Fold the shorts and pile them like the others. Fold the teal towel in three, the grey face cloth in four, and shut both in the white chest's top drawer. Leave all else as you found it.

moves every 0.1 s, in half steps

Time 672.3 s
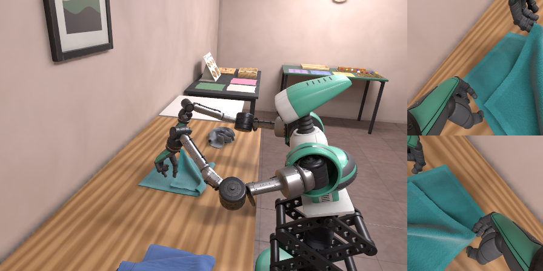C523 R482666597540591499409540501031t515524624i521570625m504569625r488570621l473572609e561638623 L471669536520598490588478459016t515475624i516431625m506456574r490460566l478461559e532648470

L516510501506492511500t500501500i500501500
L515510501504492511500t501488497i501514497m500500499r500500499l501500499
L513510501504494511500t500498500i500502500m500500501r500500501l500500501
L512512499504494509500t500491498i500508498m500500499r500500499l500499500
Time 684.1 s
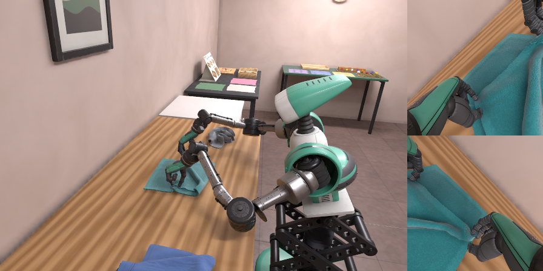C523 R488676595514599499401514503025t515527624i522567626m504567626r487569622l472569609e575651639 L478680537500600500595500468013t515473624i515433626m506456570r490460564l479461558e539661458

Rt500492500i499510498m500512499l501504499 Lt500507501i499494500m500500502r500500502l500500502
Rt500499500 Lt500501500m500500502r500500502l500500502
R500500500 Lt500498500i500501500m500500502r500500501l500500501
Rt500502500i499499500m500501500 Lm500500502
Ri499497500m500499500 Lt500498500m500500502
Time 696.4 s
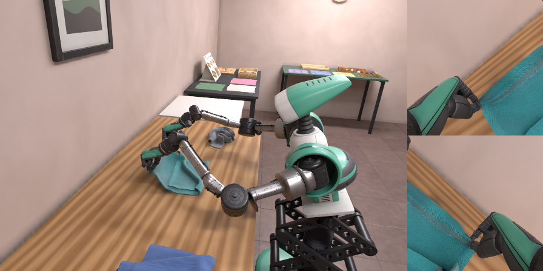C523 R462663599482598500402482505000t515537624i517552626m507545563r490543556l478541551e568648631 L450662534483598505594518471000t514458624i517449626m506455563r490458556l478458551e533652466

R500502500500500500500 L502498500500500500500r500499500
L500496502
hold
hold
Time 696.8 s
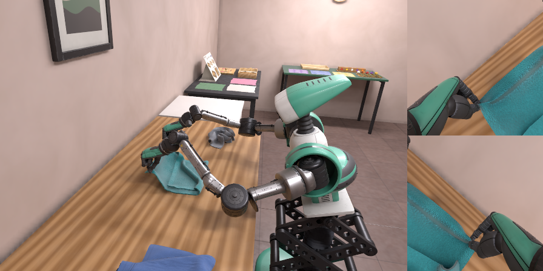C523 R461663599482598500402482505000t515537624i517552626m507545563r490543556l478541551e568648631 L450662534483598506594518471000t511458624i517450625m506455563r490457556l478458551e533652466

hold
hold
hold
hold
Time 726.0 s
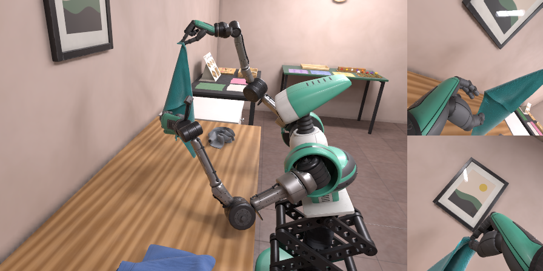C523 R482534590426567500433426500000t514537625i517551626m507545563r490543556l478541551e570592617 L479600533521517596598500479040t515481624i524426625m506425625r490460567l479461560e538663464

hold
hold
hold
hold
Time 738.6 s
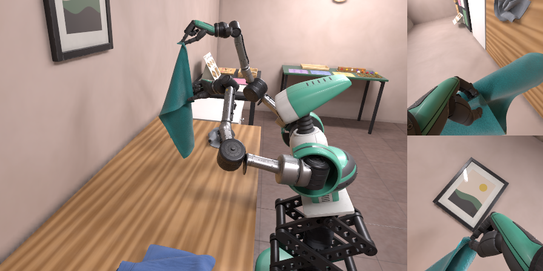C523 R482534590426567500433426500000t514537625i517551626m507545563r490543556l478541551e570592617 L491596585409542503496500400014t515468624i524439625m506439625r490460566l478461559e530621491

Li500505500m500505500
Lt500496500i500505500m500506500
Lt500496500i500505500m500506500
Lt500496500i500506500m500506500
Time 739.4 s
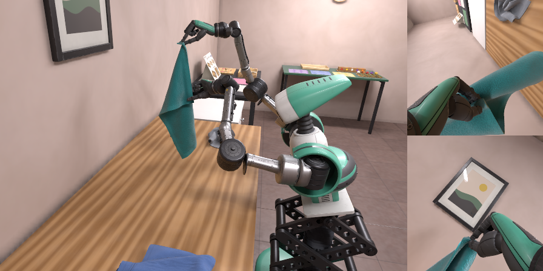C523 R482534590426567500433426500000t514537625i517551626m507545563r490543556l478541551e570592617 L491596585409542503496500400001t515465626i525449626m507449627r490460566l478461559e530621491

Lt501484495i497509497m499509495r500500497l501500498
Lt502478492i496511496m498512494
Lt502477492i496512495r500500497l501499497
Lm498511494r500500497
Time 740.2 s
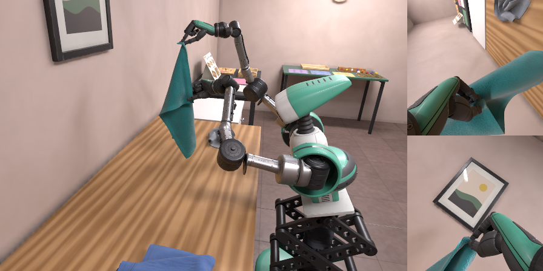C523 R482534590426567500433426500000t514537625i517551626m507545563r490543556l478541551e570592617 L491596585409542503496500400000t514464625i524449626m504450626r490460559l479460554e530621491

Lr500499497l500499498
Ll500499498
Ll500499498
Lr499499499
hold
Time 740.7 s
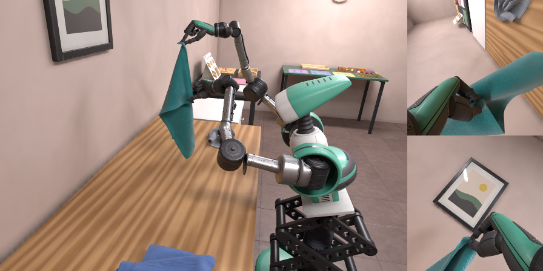C523 R482534590426567500433426500000t514537625i517551626m507545563r490543556l478541551e570592617 L491596585409542503496500400000t514464625i524449626m503450626r490459557l478458551e530621491

Lr500498499
hold
hold
hold
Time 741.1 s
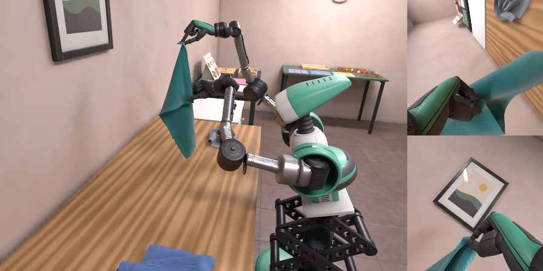C523 R482534590426567500433426500000t514537625i517551626m507545563r490543556l478541551e570592617 L491596585409542503496500400000t514464625i524449626m503450626r490457556l478458551e530621491

hold
hold
L504498489
L508496478
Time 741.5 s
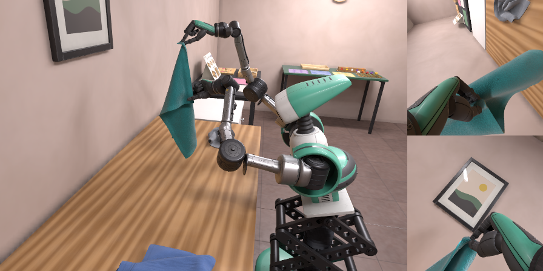C523 R482534591426567500433426500000t514537625i517551626m507545563r490543556l478541551e570592617 L491596583409542503496499400000t514464625i524449626m503450626r490457556l478458551e530621490

L508494470502500500500
L507494468
L503492469
L499490467500504498500
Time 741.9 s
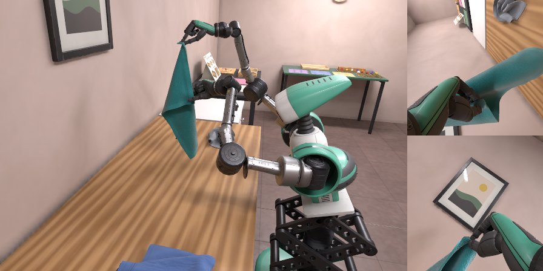C523 R482534590426567500433426499000t514537625i517551626m507545563r490543556l478541551e570592617 L492595578409542504496500400000t514464625i524449626m503450626r490457556l478458551e530622486

L495490466499508496500
L492488465499510494500
L492488465499512494500
L493486467499512494500
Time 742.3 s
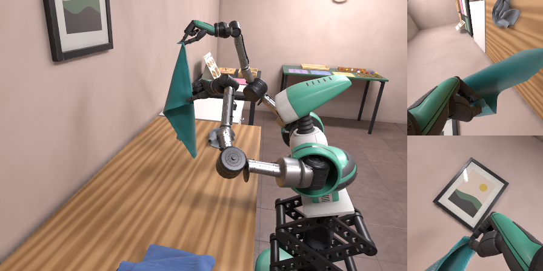C523 R482534590426567500433426499000t514537625i517551626m507545563r490543556l478541551e570592617 L491593571412545511488500401000t514464625i524449626m503450626r490457556l478458551e529623480

L493486467499512494500
L493486469501512494500
L494486471501510494500
L495488475499508494500
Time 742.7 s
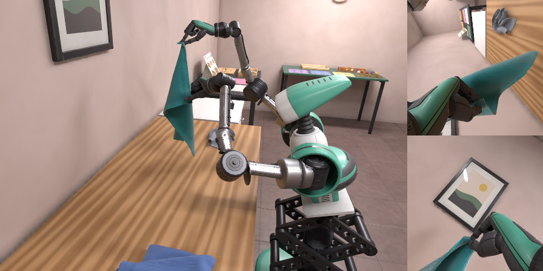C523 R482534590426567500433426499000t514537625i517551626m507545563r490543556l478541551e570592617 L490590565415549517481501402000t514464625i524449626m503450627r490457556l478458551e530624476

L497490484
L499496494500502500500
hold
hold
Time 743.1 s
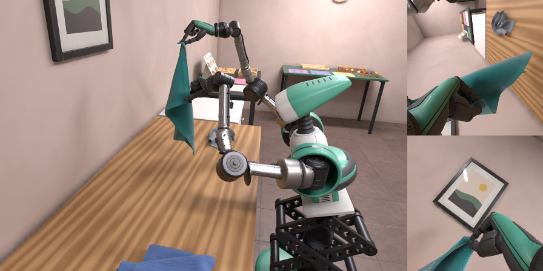C523 R482534590426567500433426500000t514537625i517551626m507545563r490543556l478541551e570592617 L489589563415550519479501402000t514464625i524449626m503450627r490457556l478458551e530624475

hold
hold
hold
hold
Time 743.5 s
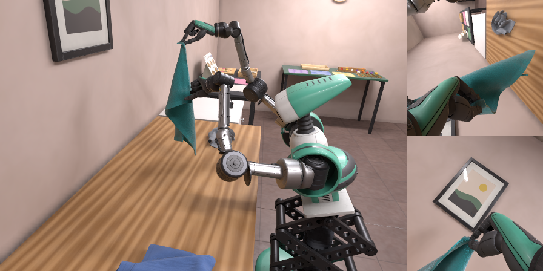C523 R482534590426567500433426500000t514537625i517551626m507545563r490543556l478541551e570592617 L489589563415550519479501402000t514464625i524449626m503450627r490457556l478458551e530624475

hold
hold
hold
hold
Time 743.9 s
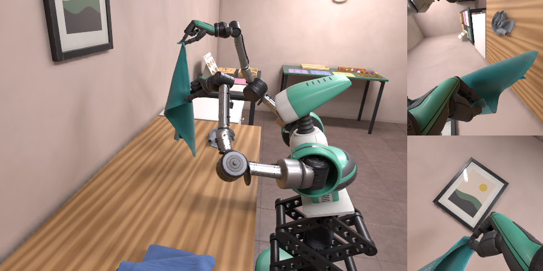C523 R482534590426567500433426500000t514537625i517551626m507545563r490543556l478541551e570592617 L489589563415550519479501402000t514464625i524449626m503450627r490457556l478458551e530624475

hold
hold
hold
hold
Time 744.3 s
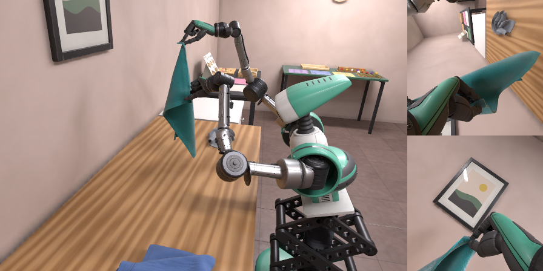C523 R482534590426567500433426500000t514537625i517551626m507545563r490543556l478541551e570592617 L489589563415550519479500402000t514464625i524449626m503450627r490457556l478458551e530624475

hold
hold
hold
hold
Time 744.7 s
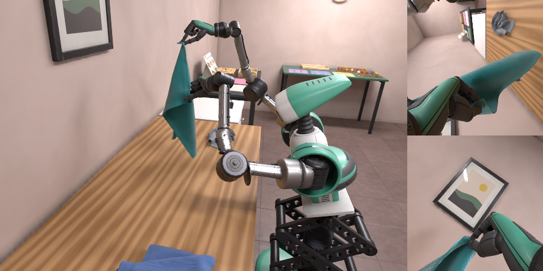C523 R482534590426567500433426500000t514537625i517551626m507545563r490543556l478541551e570592617 L489589563415550519479501402000t514464625i524449626m503450627r490457556l478458551e530624475

hold
hold
hold
hold
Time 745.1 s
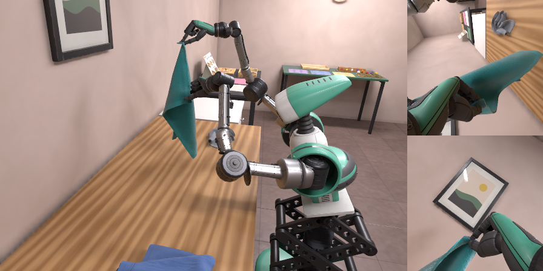C523 R482534590426567500433426500000t514537625i517551626m507545563r490543556l478541551e570592617 L489589563415550519479501402000t514464625i524449626m503450627r490457556l478458551e530624475

hold
hold
hold
hold
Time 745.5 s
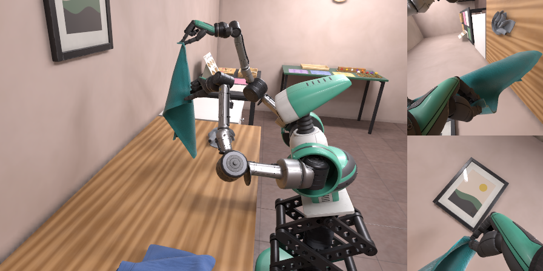C523 R482534590426567500433426500000t514537625i517551626m507545563r490543556l478541551e570592617 L489589563415550519479501402000t514464625i524449626m503450627r490457556l478458551e530624475

hold
hold
hold
hold
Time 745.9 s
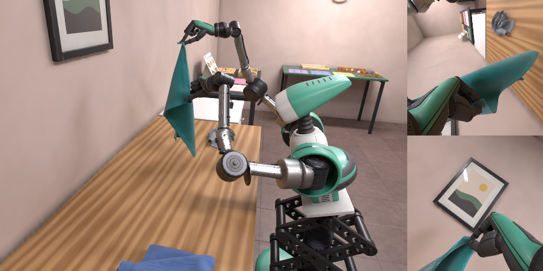C523 R482534590426567500433426500000t514537625i517551626m507545563r490543556l478541551e570592617 L489589563415550519479501402000t514464625i524449626m503450627r490457556l478458551e530624475

hold
hold
hold
hold
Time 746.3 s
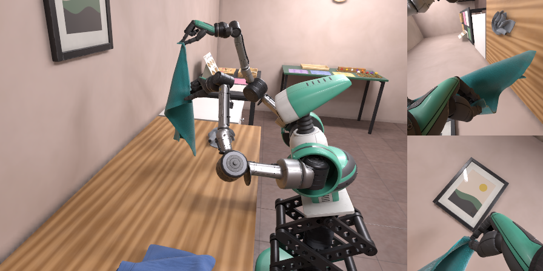C523 R482534590426567500433426500000t514537625i517551626m507545563r490543556l478541551e570592617 L489589563415550519479501402000t514464625i524449626m503450627r490457556l478458551e530624475

hold
hold
hold
hold
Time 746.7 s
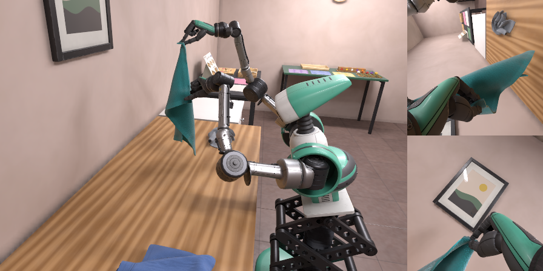C523 R482534590426567500433426500000t514537625i517551626m507545563r490543556l478541551e570592617 L489589563415550519479501402000t514464625i524449626m503450627r490457556l478458551e530624475

hold
hold
hold
R500500500 L495494487500500502500
R498502502 L490488473501500504500
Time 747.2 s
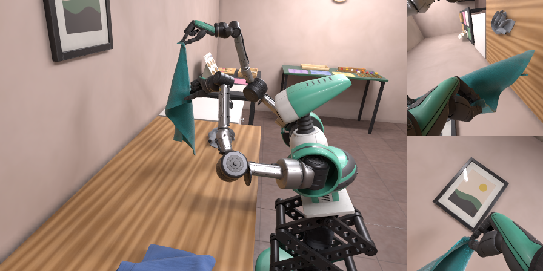C523 R482534591426567500433426500000t514537625i517551626m507545563r490543556l478541551e570592617 L489589562415549519479500402000t514464625i524449626m503450627r490457556l478458551e530624475

R498504502 L488484464501500504500
R498506502 L488484466501500506500
R498506502498500500500 L486482464499500506500
R497508503 L485480466501500506500
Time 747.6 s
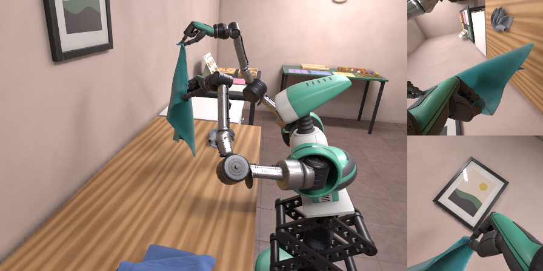C523 R482536591426567500433426500000t514537625i517551626m507545563r490543556l478541551e570594618 L486585555413545519479500402000t514464625i524449626m503450627r490457556l478458551e530624470

R497510503 L482478465501500506500
R497510503 L482476465502500508500
R497510503 L482474465502500508500
R499512504 L481474469502500508500
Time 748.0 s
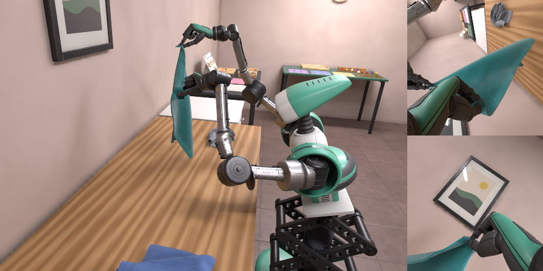C523 R481538592426567500433426500000t514537625i517551626m507545563r490543556l478541551e569596619 L482580548411541520479500402000t514464625i524449626m503450627r490457556l478458551e531624467

R497514505 L482472471500500508500
R495514507 L480470474500500508500
R495514505 L480470474502500508500
R497514505 L480470476502500508500
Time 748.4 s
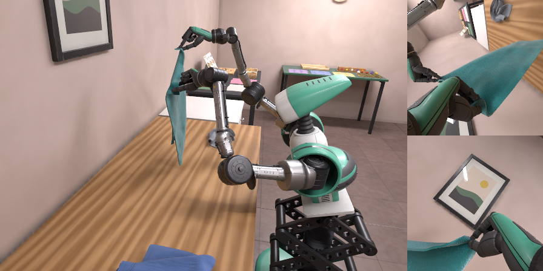C523 R480541593426567500433426500000t514537625i517551626m507545563r490543556l478541551e568598621 L478575543409536520479500402000t514464625i524449626m503450627r490457556l478458551e531622465

R497516505 L481470479502500510500
R497516505 L480468482503500514500
R495520507500502498500 L478468484503500514500
R495520505 L478466484503498514500
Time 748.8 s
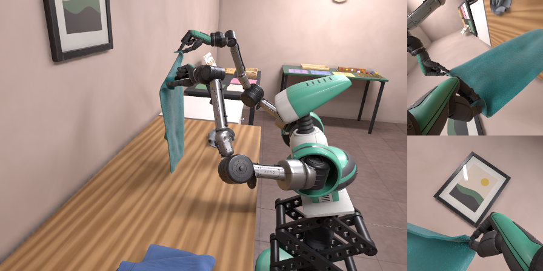C523 R479545594426567500433426501000t514537625i517551626m507545563r490543556l478541551e568601623 L473568539406528521479500402000t514464625i524449626m503450627r490457556l478458551e532621465

R495520505500500498500 L479466486503500514500
R493520508 L477466489503500514500
R495520507500500498500 L476466491503500514500
R495520507 L477466491503500512500
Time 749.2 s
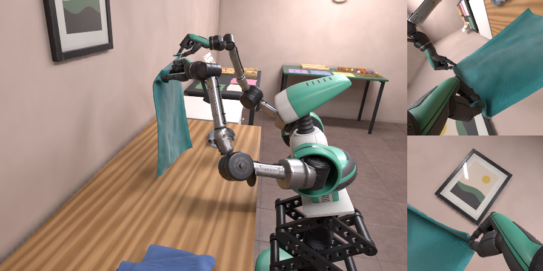C523 R477550595427568500432427501000t514537625i517551626m507545563r490543556l478541551e567604624 L468561537404519521479500402000t514464625i524449626m503450627r490457556l478458551e532619466

R495522507502500498500 L478466492503500512500
R495520507502500498500 L478468494503500512500
R496520509 L479468496503498512500
R496518509500500498500 L481470496502498510500
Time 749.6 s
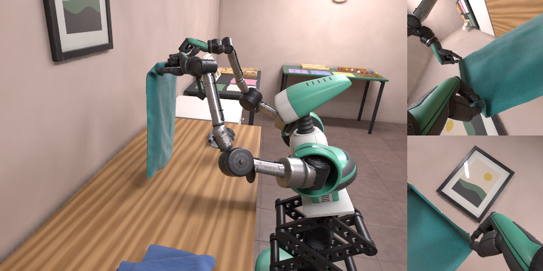C523 R476554596428569500431428500000t514538625i517551626m507545563r490543556l478541551e567607626 L464554536403511521479499402000t513464625i524450626m503448627r490457556l478458551e532616468

R497512507 L489480494m502513493
L495492495503500503500
hold
R503498503
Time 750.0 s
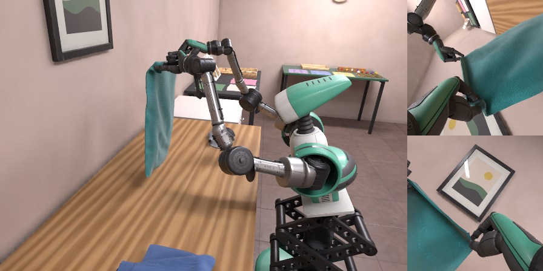C523 R476555596428569500431428500000t514538625i517551626m507545563r490543556l478541551e567608627 L463553536403509522478500402000t514464625i524450626m509448627r490457556l478458551e532615469

hold
hold
hold
hold
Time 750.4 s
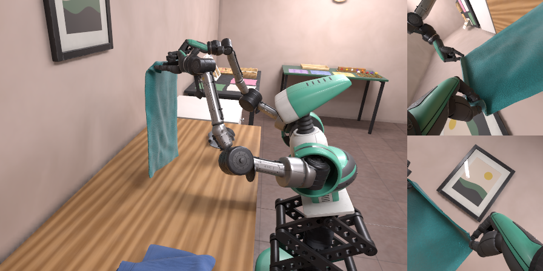C523 R476555596428569500431428500000t514538625i517551626m507545563r490543556l478541551e567608627 L463553536403509522478500402000t514464625i524450626m509448627r490457556l478458551e532615469

hold
hold
hold
hold
